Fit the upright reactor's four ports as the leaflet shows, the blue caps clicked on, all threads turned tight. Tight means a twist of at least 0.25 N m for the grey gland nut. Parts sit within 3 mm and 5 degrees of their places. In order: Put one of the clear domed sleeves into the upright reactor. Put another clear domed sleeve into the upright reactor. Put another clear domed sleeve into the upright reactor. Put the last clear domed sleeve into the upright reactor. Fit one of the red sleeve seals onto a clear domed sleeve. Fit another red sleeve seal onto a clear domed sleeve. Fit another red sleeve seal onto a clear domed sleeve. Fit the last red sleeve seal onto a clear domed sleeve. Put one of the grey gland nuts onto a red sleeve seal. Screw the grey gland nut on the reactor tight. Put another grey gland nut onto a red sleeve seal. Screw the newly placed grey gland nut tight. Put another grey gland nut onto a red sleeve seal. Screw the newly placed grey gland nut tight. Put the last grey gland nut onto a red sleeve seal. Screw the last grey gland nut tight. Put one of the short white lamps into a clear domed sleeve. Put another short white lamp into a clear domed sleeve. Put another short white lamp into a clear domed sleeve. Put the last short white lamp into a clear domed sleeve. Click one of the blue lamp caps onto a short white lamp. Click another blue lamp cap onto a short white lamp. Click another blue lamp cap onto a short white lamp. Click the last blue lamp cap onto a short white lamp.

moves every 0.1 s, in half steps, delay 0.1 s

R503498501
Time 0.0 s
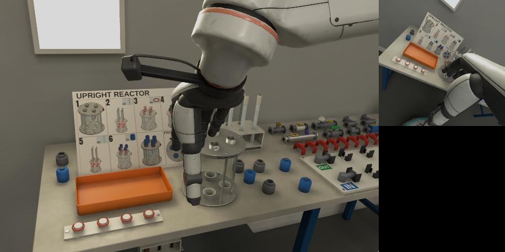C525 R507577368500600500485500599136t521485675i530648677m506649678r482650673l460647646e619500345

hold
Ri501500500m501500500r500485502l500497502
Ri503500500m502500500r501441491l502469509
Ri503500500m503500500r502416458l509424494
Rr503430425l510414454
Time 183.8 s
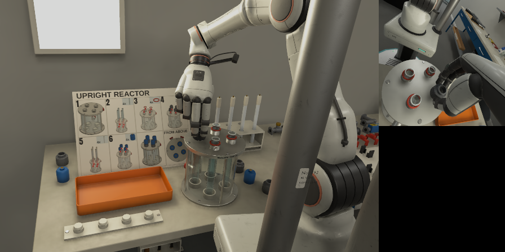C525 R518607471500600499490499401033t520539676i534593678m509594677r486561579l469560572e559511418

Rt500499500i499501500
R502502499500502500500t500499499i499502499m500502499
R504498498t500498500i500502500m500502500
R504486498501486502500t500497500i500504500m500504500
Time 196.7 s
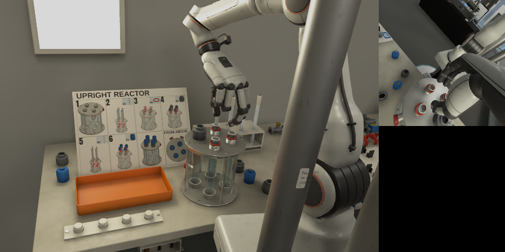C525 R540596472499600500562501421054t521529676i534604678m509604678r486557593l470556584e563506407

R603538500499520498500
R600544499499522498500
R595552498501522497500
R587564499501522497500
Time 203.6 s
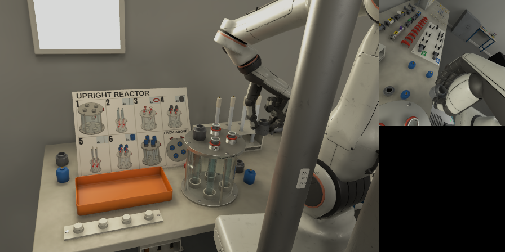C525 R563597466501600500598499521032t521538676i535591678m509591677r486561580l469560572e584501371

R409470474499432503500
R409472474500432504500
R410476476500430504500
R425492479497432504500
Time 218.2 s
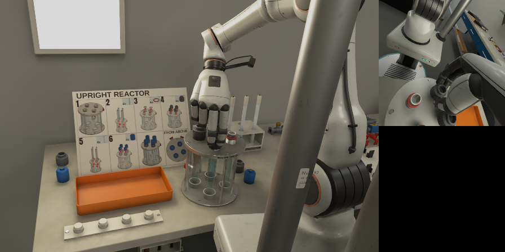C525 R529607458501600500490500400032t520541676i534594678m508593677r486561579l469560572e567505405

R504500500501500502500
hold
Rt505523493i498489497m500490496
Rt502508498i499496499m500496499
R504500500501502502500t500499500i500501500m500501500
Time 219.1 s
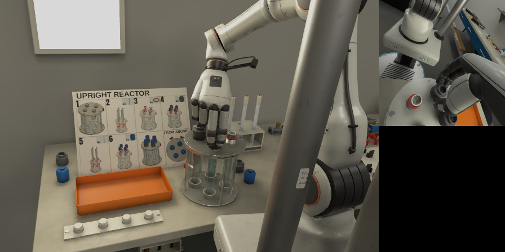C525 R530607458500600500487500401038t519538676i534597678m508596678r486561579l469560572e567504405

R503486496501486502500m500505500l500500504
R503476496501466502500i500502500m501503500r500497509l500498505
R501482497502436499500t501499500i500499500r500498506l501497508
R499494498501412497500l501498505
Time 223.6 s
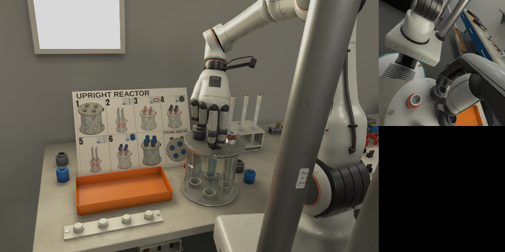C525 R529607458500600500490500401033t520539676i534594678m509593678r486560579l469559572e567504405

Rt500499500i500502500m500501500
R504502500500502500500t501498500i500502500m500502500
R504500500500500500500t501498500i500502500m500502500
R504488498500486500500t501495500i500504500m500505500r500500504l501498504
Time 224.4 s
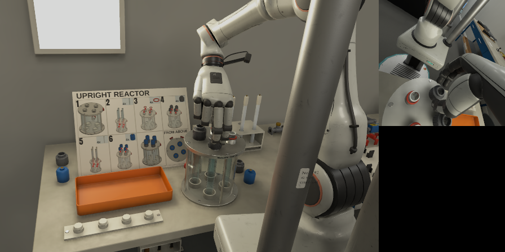C525 R530604457499600500523500403046t521533676i534600678m509601678r486557586l469556578e564505404

R498498501499396498500m500499500r500501505l501500502
R500498500501398497500i500501500r500500503l501500502
R501500497501398497500r500500503l501500502
R501498497501396497500l500500503
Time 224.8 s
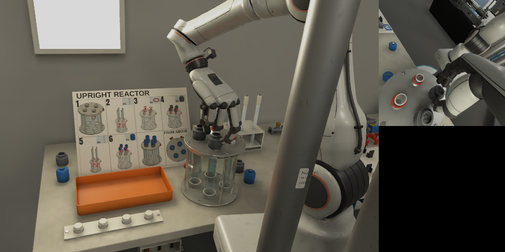C525 R530604458499600500585501448046t521533676i534600678m509600678r486557592l470556582e563503396

R501498497502398499500r500500501
R502498499502396499500l500499502
R502496499502396499500
R501496497500398500500
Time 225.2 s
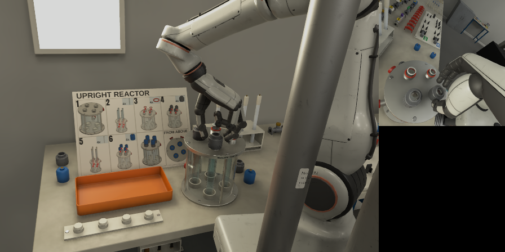C525 R530604457500600500597500524047t521533676i534600678m509600678r486557594l469556585e575500382

R503498496500398500500
R504498498503398501500
R502500499503404501500
R502510499501424502500
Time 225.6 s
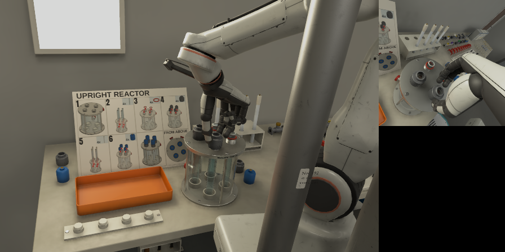C525 R530604457500600499552500585047t521533676i534600678m509600678r486557594l469555585e595503366

R502518499501452502500t501502500i500498500m500497500
R502514499t501504500i500495500m500495500
Rm500495500
Rt500504500i500495500m500495500
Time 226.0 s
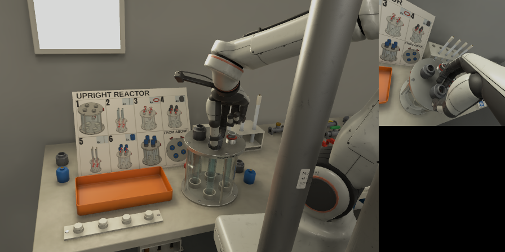C525 R530607457501600499524501597042t521534676i534598678m509598678r486557594l469555585e599505362

R500500500501504502500t500503500i500495500m500495500
R500500500501510502500t500498500i500499500m500500499
R500500500500522500500t501509498i499496499m500495498r500500498l501500498
R500500500500556500500t502522494i498491497m499490495r500500496l501501496
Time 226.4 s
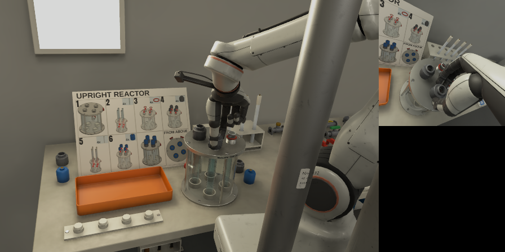C525 R530607457500600500530500595038t521536676i534594678m509595678r486557594l469555585e598504364

R500500500500590500500t503530491i498486495m499485494r500500496
R501500502499606498500i498486496m499486495r500500496l501501496
R501500502497608499500i498486496r500500496l501501497
R501500502497610499500r500500496l501501497
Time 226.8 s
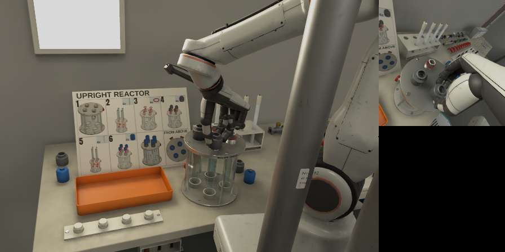C525 R530607457499600501576500565032t521539676i534593677m508592677r486557589l470556580e584500375

R501500502497610499500r499501496l500501497
R501502502497610499500r499501496l500501497
R502502504498610501500
R504502503498608501500r500501496l500501497
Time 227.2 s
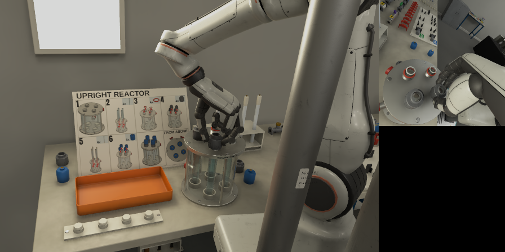C525 R529607457500600501597500476032t521540676i534593677m508593677r486558584l470558576e563503395

R504502503498610501500
R504502503499610503500
R505502502499608503500r500502498l500501499
R505502502499608503500
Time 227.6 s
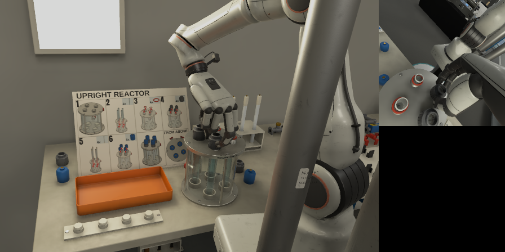C525 R529607457501600501547500412032t520540676i534593677m508593677r486559581l469559573e562505405

R505502502499602503500
R505500502502564504500
R504500500502520504500
hold
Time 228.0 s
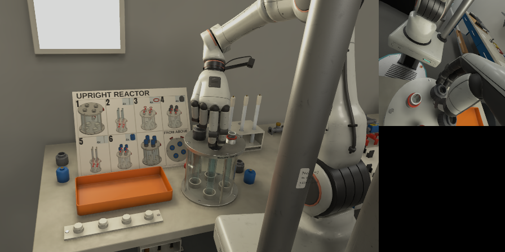C525 R529607458501600500490500400032t520540675i534593677m508593677r486560579l469560573e567504405

R503500501501500502500
hold
Rt504521494i498489497m500489496
Rt501507499i499496499m500496499
R503502501500502500500t500499500i500501500m500501500
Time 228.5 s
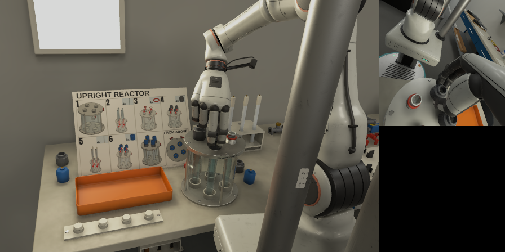C525 R529607458500600500490500401032t520540676i534593677m508593677r486560579l469560573e567504405

R503502501500504500500t500499500i500501500m500501500
R503502501501504502500t500498500i500502500m500502500
Rt500498500i500502500m500502500
R502496499t500497500i500503500m500503500
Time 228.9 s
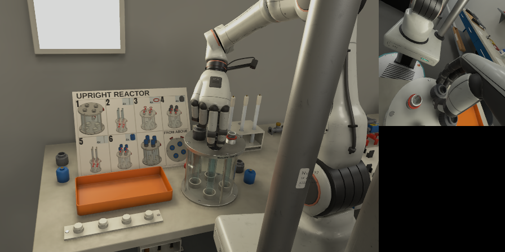C525 R529608458500600500488500401037t520537676i534596678m508596677r486560579l469560573e567504405

R504486498500486500500
R504476498500466500500m500502500r500499502l500499502
R501482497502436499500t501498500i500501500m500502500r500496504l500500504
R499494498502412499500m501501500r500498508l500498505
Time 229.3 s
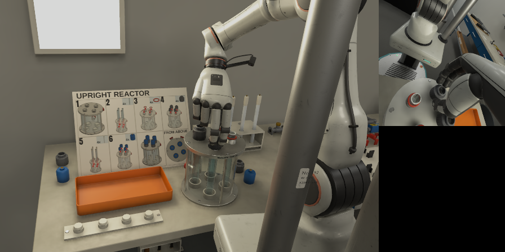C525 R530604458499600500506500400042t520535676i534598678m508599678r486559581l469559574e566504404

R499500498499398498500t501498501i499501500m501501500r500499506l501497508
R499500498498398496500r500500504l502496505
R499498498501398497500i500501500r500500503l501499503
R501498497501396497500r500500503l500500503
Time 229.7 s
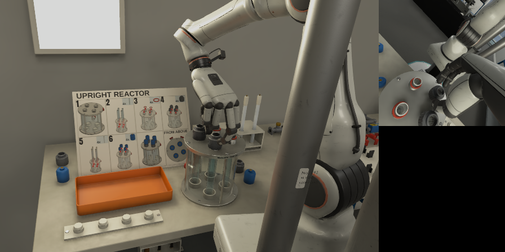C525 R530605458499600500573501432046t521533677i533599678m509600678r486557588l470556581e562504399

R501498497501396497500r500500503l500500503
R501498497501396497500r500500503
R501496497502398499500r500500503
R502496499500398500500
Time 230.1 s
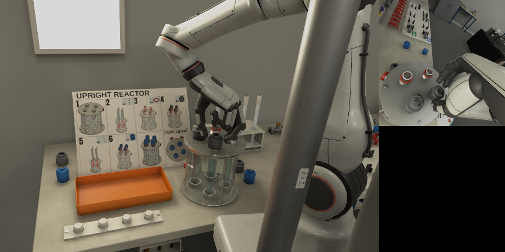C525 R530605457500600500600500505046t521533677i534600678m509600678r486557592l469556584e571501386

R502498499500398500500
R504498498503398501500
R503496496503398501500
R503498496503402501500
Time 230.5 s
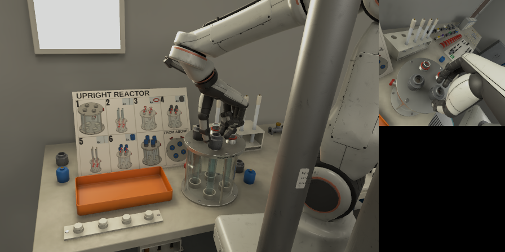C525 R530605457500600499574501567046t521533677i534600678m509600678r486557593l469556584e585501375

R502510499501426502500
R502520499501452502500t501503500i500498500m500498500
R500516500503478501500t501506500i500496500m500496500
Rm500496500
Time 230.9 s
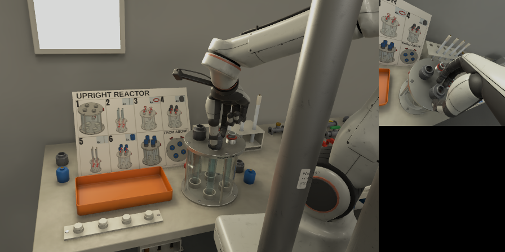C525 R530608457501600499524501597044t521534677i534599678m509599678r486557594l469556584e599505362

R502498499501504502500t500505500i500496500m500496500
Rt500499500i500496500m500496500
R501500502500510500500i500501500m500496500
R501500502500522500500t500507498i499498499m500498499
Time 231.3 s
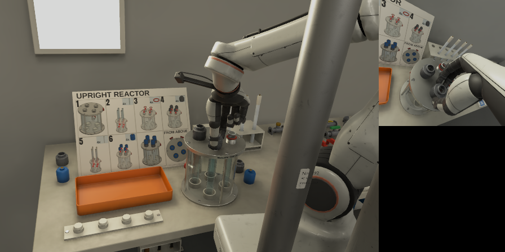C525 R530607457500600500525500597037t522538677i534596678m509595678r486557594l469556584e600505361

R500500500500556500500t501520495i498492498m499493497r499500496l501500497
R500500500500590500500t503530492i498487497m499488495l501501496
R499500503500606500500t504531491i498486497m499486495r500500496
R499500503497610499500i498486496r500500496l501501496
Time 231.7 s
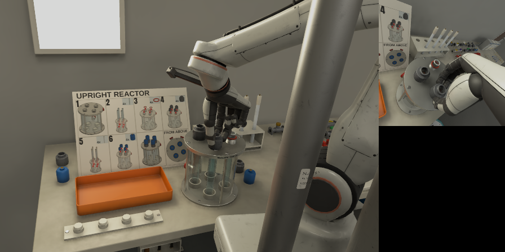C525 R530608457499600501569500572033t520539676i534594678m508593677r486557590l470556581e584500375

R500502504497610499500r500501496
R500502504497610499500t505531490r500501496l501501497
R502502504497610499500r500501496l500501497
R503502505498608501500
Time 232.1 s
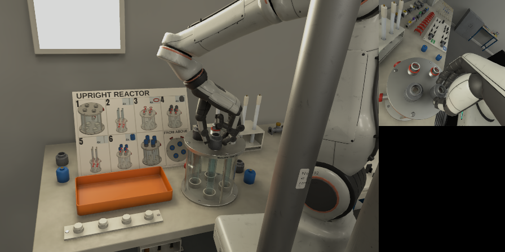C525 R529608457500600501600500507033t519540676i533594677m508593677r486558586l470557578e569501388

R504502504498608501500r500501496l500501497
R504502504498610501500
R504502504499610503500r499501497l500501497
R506502504499610503500
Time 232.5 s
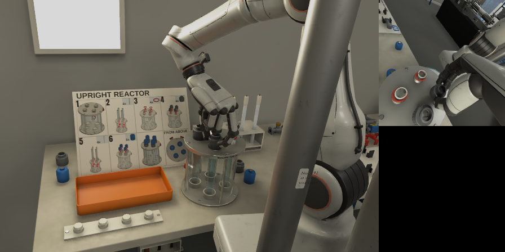C525 R529608457501600500565500424032t519540676i533594677m508593677r486559581l469559574e561505404

R507502501499610503500t507530491i498485496r499502498
R507502501501600502500
R507502501501562502500
R507500501502522504500
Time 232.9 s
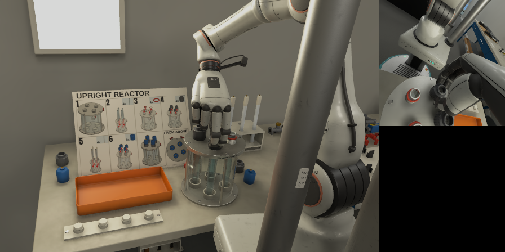C525 R529608458501600500494500400032t519540676i533594677m508593677r485560579l469559572e566505405

hold
R504502500501500502500
hold
Rt505523493i499489497m500490496
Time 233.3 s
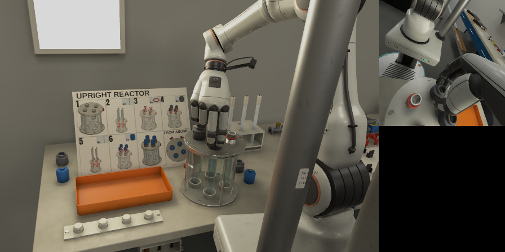C525 R529608458500600500490500401032t520540676i533594678m508593677r485560579l469559572e567504405

Rt501508498i499496499m500497499
R506502499501502502500t500499500i500501500m500501500
Rt500499500i500501500m500501500
R504502500500504500500t500499500i500502500m500502500
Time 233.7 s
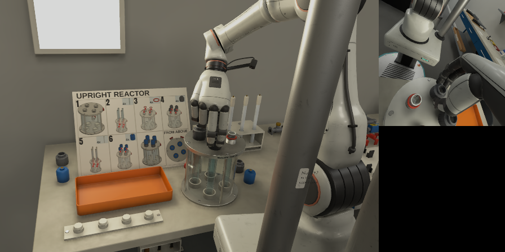C525 R529608458500600500489500401036t519538676i533596678m508595677r485560579l469559572e567504405

Rt501498500i500502500m500502500
R504498500t501495500i500505500m500504500r500499502l500499502
R504486498501486502500t502495500m501505500r501496504
R503476496501466502500t501497500i500502500m501503500r500498509l501497507
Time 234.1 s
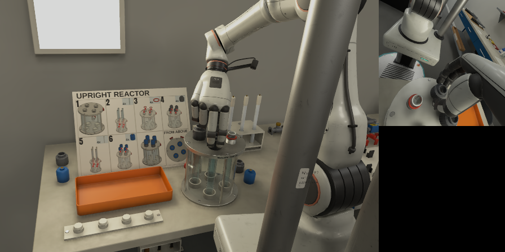C525 R530607458500600499489499401043t520534676i534599678m508598678r486559580l468559573e567504405

R501482497502436499500r500499506l501499504
R500494500501408497500r500500504l501498507
R499500498499398498500t501500500r500500503l501499506
R499498498499396498500
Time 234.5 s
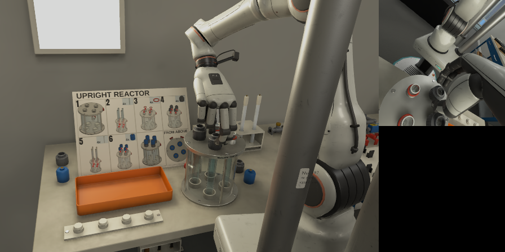C525 R530605457499600500551501414047t521532676i534600678m509601678r486557588l469556582e563505403

R499498498501396497500r500500503
R499498498501396497500r500500503
R501498497501394497500r500500503
R502498499502394499500
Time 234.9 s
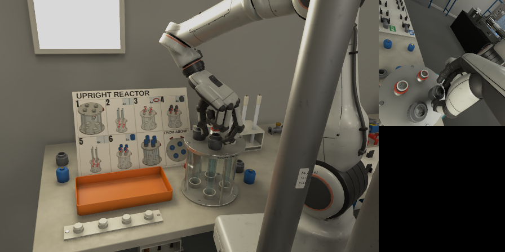C525 R530605457499600500594500467047t521532676i534600678m509601678r486557592l470556584e563503396

R502498499500396500500
R502496499500396500500r500500501
R501496497502396499500
R501498497503394501500
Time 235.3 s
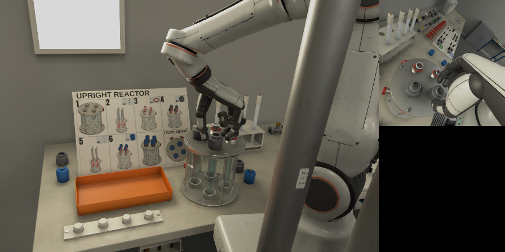C525 R530605457500600499590501544047t521532676i534600678m509601678r486557594l470556584e575500382

R504498498501394502500
R504498498503400501500
R501510497503424501500
R501520497503452501500t500502500i500498500m500498500
